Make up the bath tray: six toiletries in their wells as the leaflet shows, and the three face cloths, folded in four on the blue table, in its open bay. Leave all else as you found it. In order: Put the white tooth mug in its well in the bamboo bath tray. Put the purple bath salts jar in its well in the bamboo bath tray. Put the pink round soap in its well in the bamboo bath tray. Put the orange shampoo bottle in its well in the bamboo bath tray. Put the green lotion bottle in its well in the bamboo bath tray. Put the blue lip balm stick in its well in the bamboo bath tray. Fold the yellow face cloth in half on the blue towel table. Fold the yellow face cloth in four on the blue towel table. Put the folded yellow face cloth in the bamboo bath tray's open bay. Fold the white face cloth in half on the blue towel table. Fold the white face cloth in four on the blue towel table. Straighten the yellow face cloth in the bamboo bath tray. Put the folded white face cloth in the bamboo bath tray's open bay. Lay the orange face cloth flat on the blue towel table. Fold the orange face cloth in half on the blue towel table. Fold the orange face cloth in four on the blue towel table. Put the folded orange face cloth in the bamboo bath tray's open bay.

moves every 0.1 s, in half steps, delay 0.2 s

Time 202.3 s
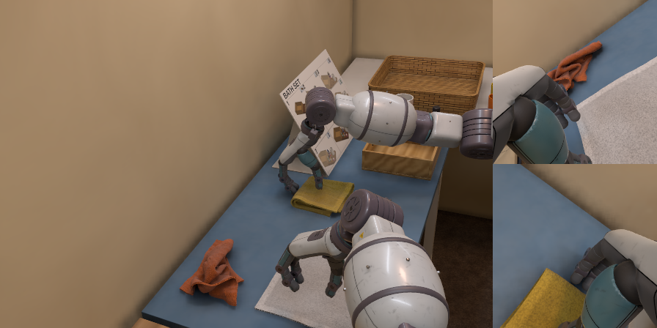C531 R526715575529595487412531537060t521518653i530598655m506598654e645679567 L522700457498600501589502455052t521478653i530406655m506405654e555655328

hold
R500494500503500504500
R501486498505500507500
R504476497507500513500
R505470498507500516500
R507466499508500518500
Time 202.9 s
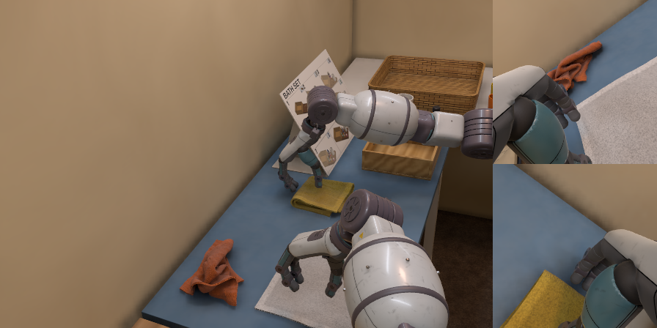C531 R525713575524597490411526537060t521518653i530598655m506598654e648679568 L521700457498600501589502455052t521478653i530406655m506405654e555655328

R504466500508502518500
R504476497506500515500
R503482499503500511500
R503490499502500505500
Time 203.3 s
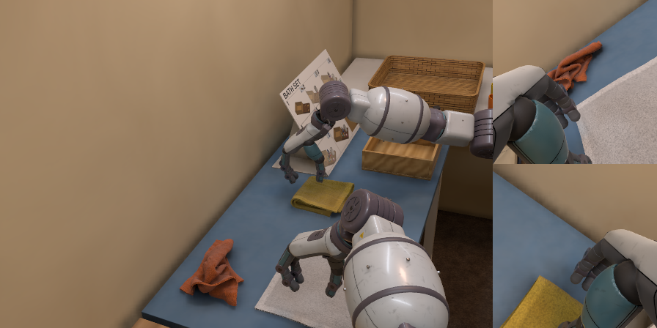C531 R526707575513599495409514539060t521518653i530598655m506598654e653680569 L522700457498600501589502455052t521478653i530406655m506405654e555655328

hold
hold
hold
R504500497500494500500t500497500i500503500m500504500
R509500496501486503500t500493500i500507500m500507500
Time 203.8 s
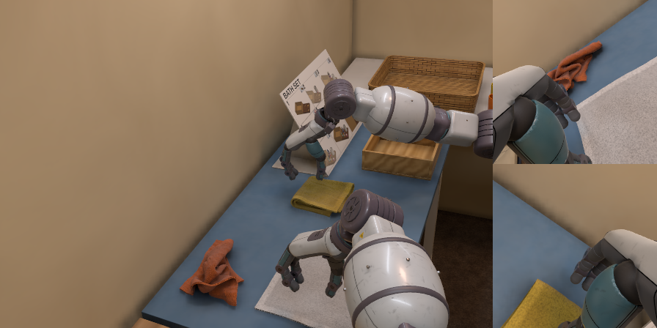C531 R526705575510599496408510539060t521518653i530598655m506598654e656681570 L522700457498600501589502455052t521478653i530406655m506405654e555655328

R517498494501478503500t500492500i500509500m500508500
R524498490500472504500t500494500i500506500
R526498489498468503500m500503500
R528500490498466503500
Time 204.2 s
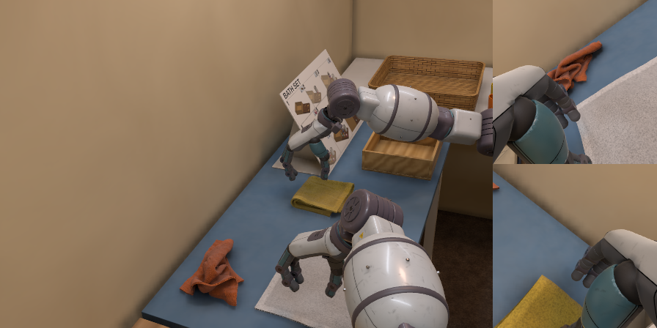C531 R528705574509600498405509529074t521511653i530606655m506605654e658680571 L522700457498600501589502455052t521478653i530406655m506405654e555655328

R525498491498466503500
R525500491500468504500
R525500489500468504500
R525498489498468503500
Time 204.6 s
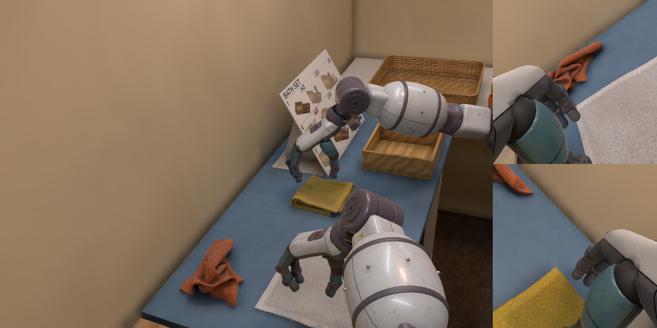C531 R534705571506600500400506503077t521509653i530607655m506607654e667678575 L522700457498600501589502455052t521478653i530406655m506405654e555655328

R525498489498466503500
R525500491498468503500
R525500491498468503500
R525498491498468503500
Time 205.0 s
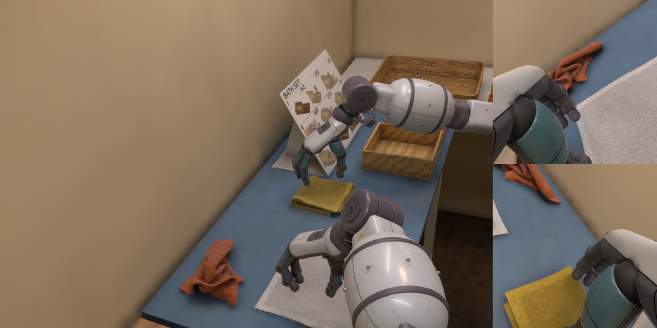C531 R539704569503600500402503480077t521509653i530607655m506607654e673676578 L522700457498600501589502455052t521478653i530406655m506405654e555655328

R525500491498468503500
R525502489498468503500
R526504489499466502500
R526502489500466500500
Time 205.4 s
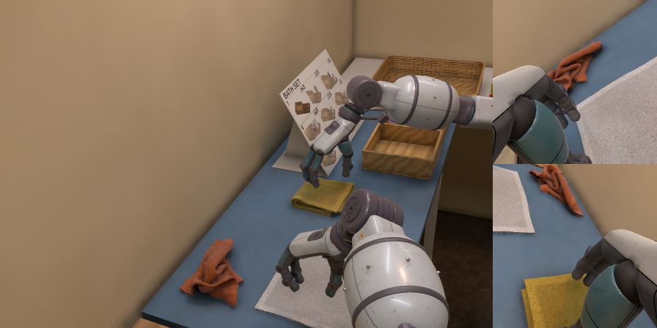C531 R544704567500600500409500459077t521509653i530607655m506607654e677674580 L522700457498600501589502455052t521478653i530406655m506405654e555655328

R526504489498468499500
R526504489498468499500
R528506490498468499500
R526504489499466502500
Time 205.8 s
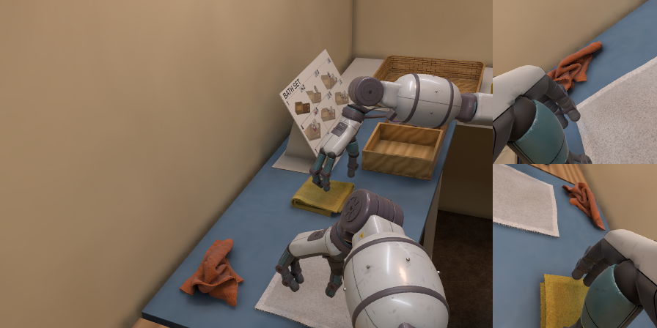C531 R550705565500600500421500439077t521509653i530607655m506607654e678672581 L522700457498600501589502455052t521478653i530406655m506405654e555655328

R526506489498466499500
R526506489498468499500
R526506489498468499500
R525506489500468500500
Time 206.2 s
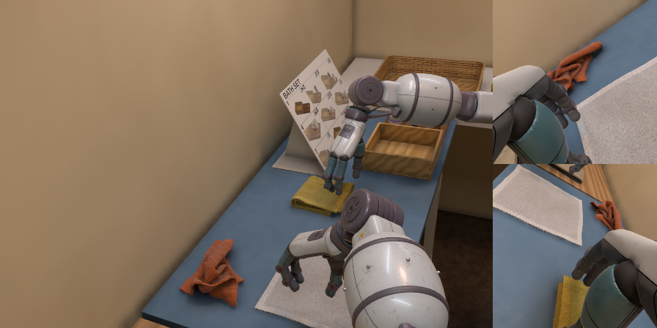C531 R555706563499600499437499422077t521509653i530607655m506607654e679670582 L522700457498600501589502455052t521478653i530406655m506405654e555655328

R521506491500468500500
R520508493498468499500
R518512492498470499500
R518522492498474499500
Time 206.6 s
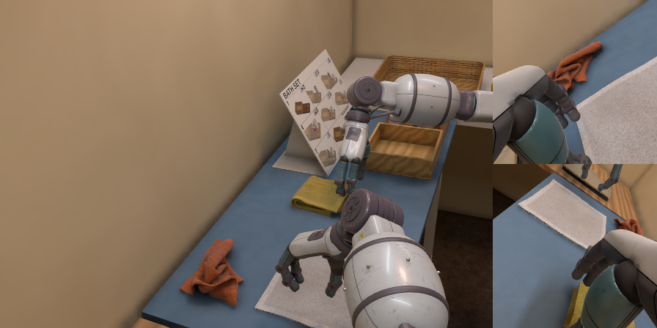C531 R560708561499600499457499410077t521509653i530607655m506607654e678670583 L522700457498600501589502455052t521478653i530406655m506405654e555655328

R516540493
R514556496
R508554498500500500500
R502540501
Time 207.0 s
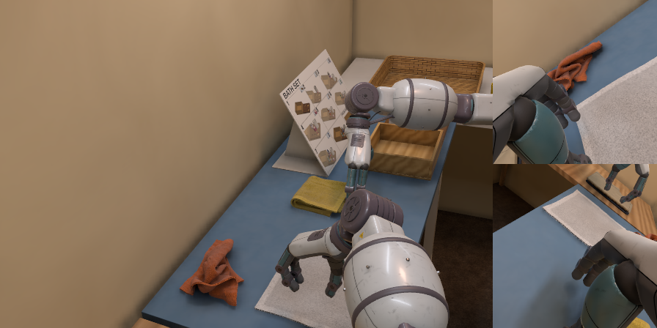C531 R563715560499600498467498405077t521509653i530607655m506607654e678672582 L522700457498600501589502455052t521478653i530406655m506405654e555655328

R500522500
hold
hold
hold
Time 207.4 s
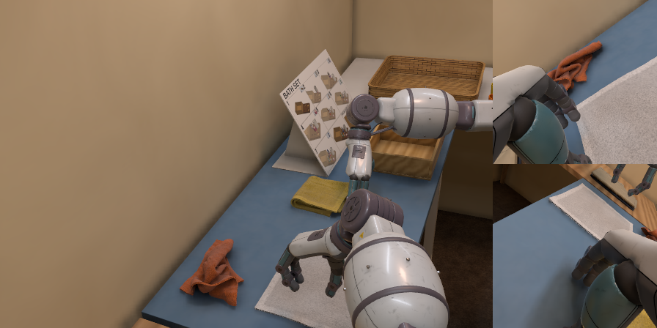C531 R563720560499600498468498405077t521509653i530607655m506607654e679673580 L522700457498600501589502455052t521478653i530406655m506405654e555655328

R495500502
R491500504
R487500507
R488500505
R488500505
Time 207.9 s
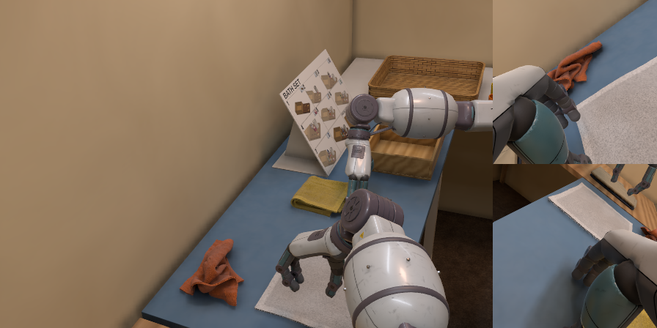C531 R563720560499600498468498405077t521509653i530607655m506607654e678673580 L522700457498600501589502455052t521478653i530406655m506405654e555655328

R490500506
R490500506
R488500505
R488500505
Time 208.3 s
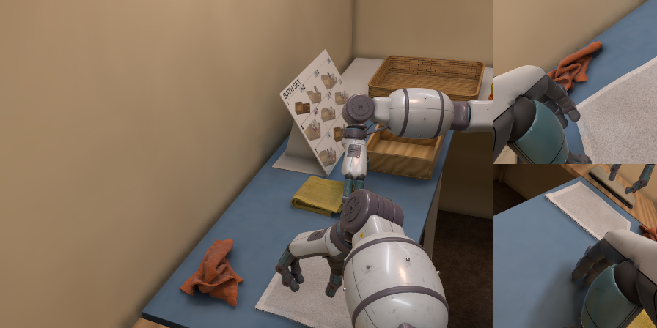C531 R560720561499600498468498405077t521509653i530607655m506607654e675673580 L522700457498600501589502455052t521478653i530406655m506405654e555655328

R490500506
R490502506
R490500506
R488500505
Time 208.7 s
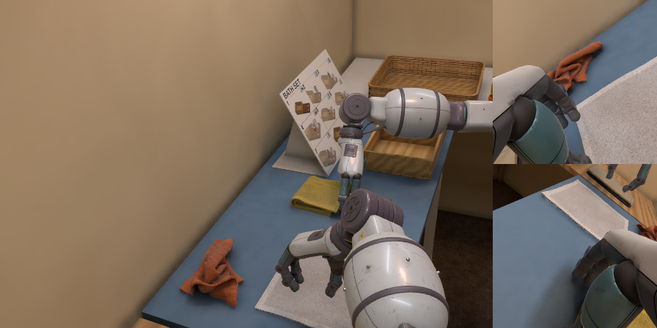C531 R558720562499600498468498405077t521509653i530607655m506607654e673673580 L522700457498600501589502455052t521478653i530406655m506405654e555655328

R488500505
R488500505
R490500506
R490500506
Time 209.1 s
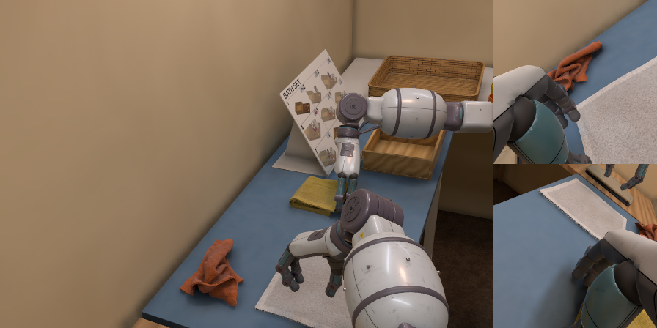C531 R556720563499600498468498405077t521509653i530607655m506607654e671674579 L522700457498600501589502455052t521478653i530406655m506405654e555655328

R490500506
hold
R496500503
hold
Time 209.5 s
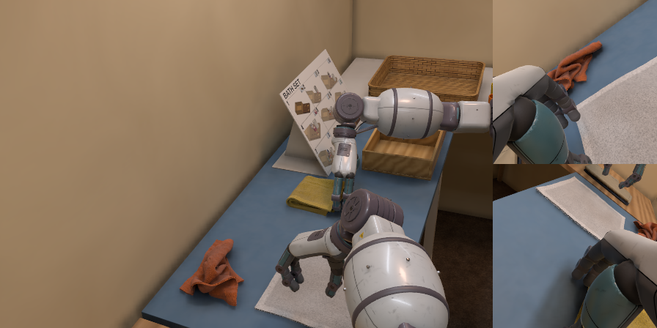C531 R553720565499600498468498405077t521509653i530607655m506607654e668673579 L522700457498600501589502455052t521478653i530406655m506405654e555655328

hold
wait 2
R501490498t500503500i500498500m500497500
R503478499501502498500t500504500m500499500
R504462497t501512500i500493500m500496500
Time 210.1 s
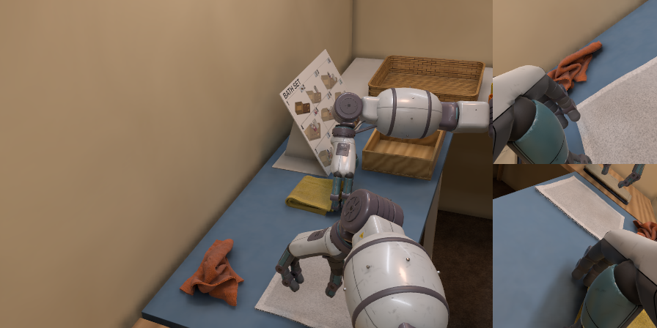C531 R553720565499600498468498405077t521509653i530607655m506607654e668673579 L522700457498600501589502455052t521478653i530406655m506405654e555655328

R503454499500504500500t501519498i500489499m500494499
R493452501500504500500i500490499m500493499
R480458507500506500500t499492500i500504500m500501500
R473474508500506500500m500503501
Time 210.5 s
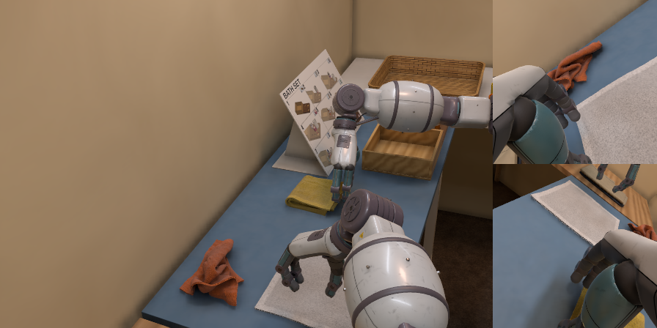C531 R553711565499600499465499406050t522527652i530596654m506600654e668671581 L522700457498600501589502455052t521478653i530406655m506405654e555655328

hold
R495500502
hold
R500500500
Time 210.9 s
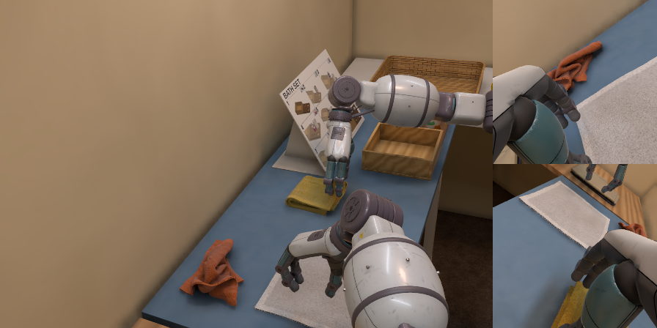C531 R550708566500600499463499407069t521514653i530603655m506603655e665670581 L521701457498600501589502455052t521478653i530406655m506405654e555655328

R501504498
R500506500
R500508500
R500508500
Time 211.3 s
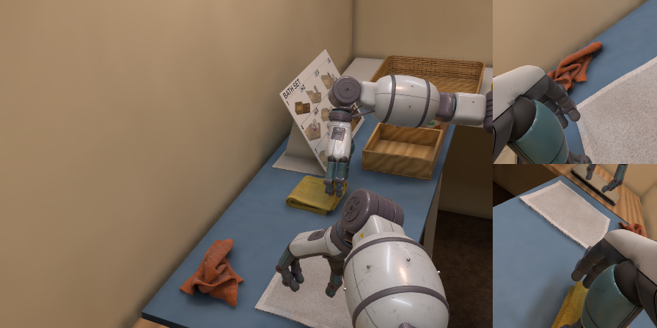C531 R550709566499600499463499407070t521513653i530603655m506603655e665670581 L522700457498600501589502455052t521478653i530406655m506405654e555655328

R501510498
R500508500
R500508500
R500508500
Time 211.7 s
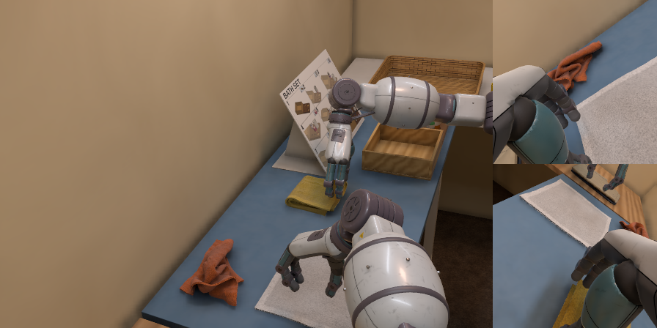C531 R550710565499600499463499407070t521513653i530603655m506603655e665671580 L522700457498600501589502455052t521478653i530406655m506405654e555655328

R500508500
R500508500
R500506500
R500508500
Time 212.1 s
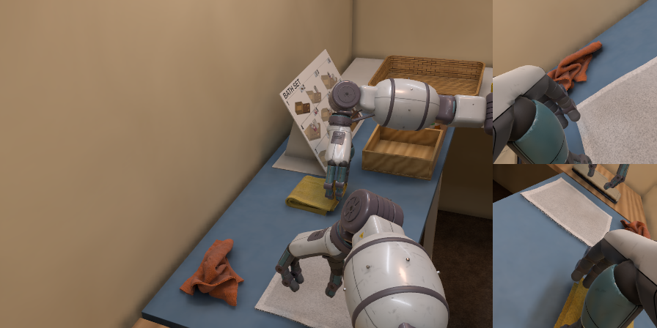C531 R550712566499600499463499407070t521513653i530603655m506603655e665671580 L522700457498600501589502455052t521478653i530406655m506405654e555655328

R500506500
hold
hold
R496492503
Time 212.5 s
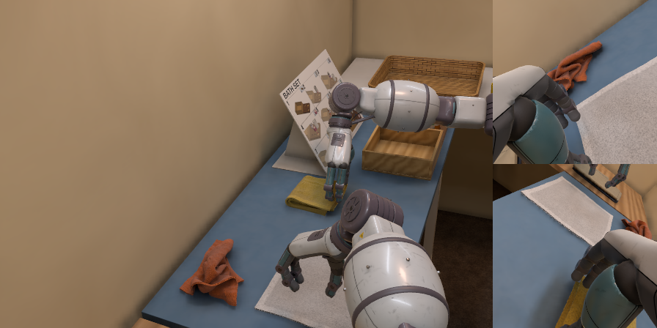C531 R550713566499600499463499407070t521513653i530603655m506603655e666672580 L522700457498600501589502455052t521478653i530406655m506405654e555655328

R491482504500502500500
R479476509498504499500
R467480514498506499500
R458486518500508500500
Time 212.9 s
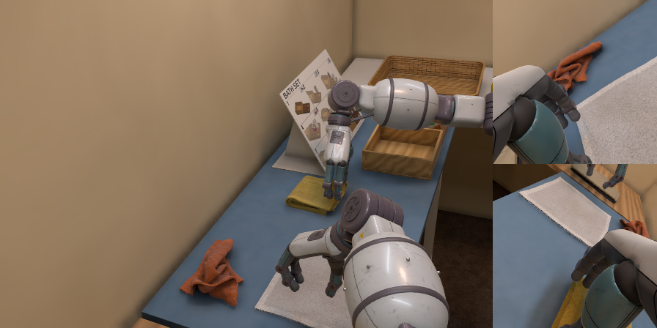C531 R548710566499600499461499408070t521513653i530603655m506603655e664671580 L522700457498600501589502455052t521478653i530406655m506405654e555655328

R456494517500510500500
R455500519500510500500
R458506518500510500500
R467520514
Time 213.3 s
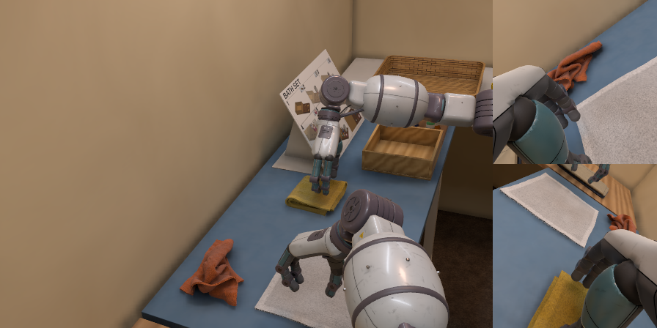C531 R540709570500600498456498410070t521513653i530603655m506603655e656670579 L522700457498600501589502455052t521478653i530406655m506405654e555655328

R482532508
R492536502
R496526503
R500516500
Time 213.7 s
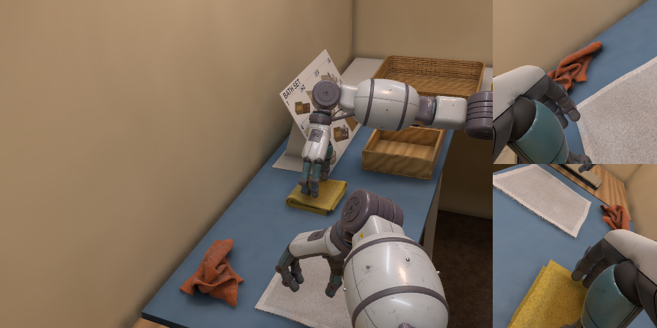C531 R535714572500600498454498411070t521513653i530603655m506603655e652671577 L522700457498600501589502455052t521478653i530406655m506405654e555655328

hold
hold
hold
R500502500
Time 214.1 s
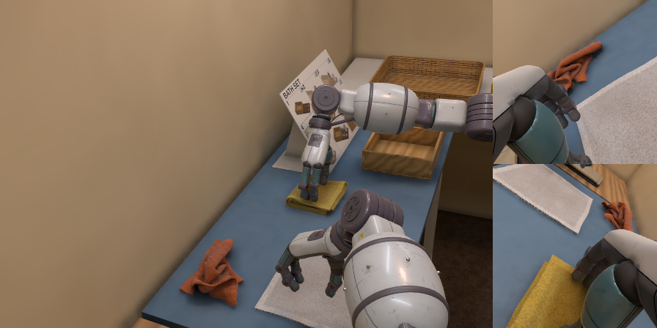C531 R535716572500600498454498411070t521513653i530603655m506603655e652671576 L522700457498600501589502455052t521478653i530406655m506405654e555655328

R500504500
R500508500
R500510500
R500510500
R500508500
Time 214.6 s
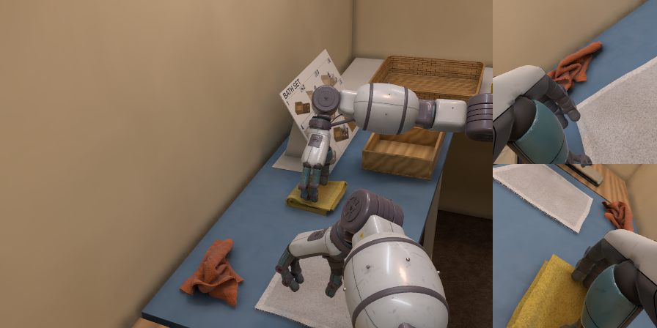C531 R535717572500600498454498411070t521513653i530603655m506603655e652671576 L522700457498600501589502455052t521478653i530406655m506405654e555655328

R500508500
hold
R500506500
hold
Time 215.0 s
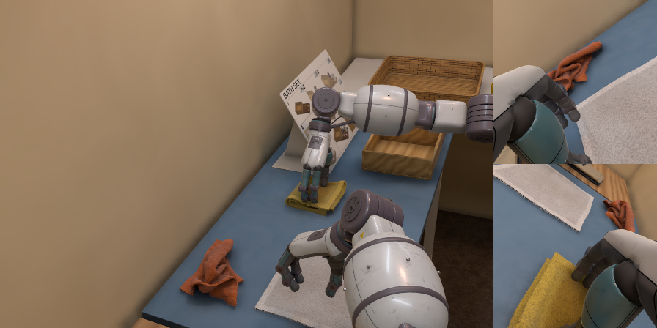C531 R535718572500600498454498411070t521513653i530603655m506603655e652672576 L522700457498600501589502455052t521478653i530406655m506405654e555655328

R500506500
R500506500
Rt501499501i501500500
R500506500
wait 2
R500506500m500501500
Rt500499500
hold
Rt500499499i500498500m500499500
Rt500503499i500495500m500495500
R500508500
Rt500505500i500495500m500495500
